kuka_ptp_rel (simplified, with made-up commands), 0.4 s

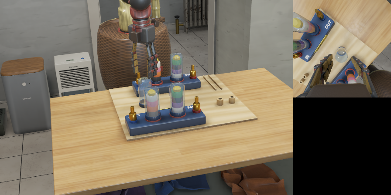R joints 33 16 30 86 -2 48 45, 515 -346 158, 0 -1 -100, -97 -24 0, 68. Torso joints 291. Base. Camera 1724 -1244 769, -72 54 -44, 62 78 -6

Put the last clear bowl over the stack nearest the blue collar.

PTP_REL {A1 0.00, A2 4.00, A3 2.29, A4 -1.08, A5 -0.19, A6 -5.18, A7 0.27}
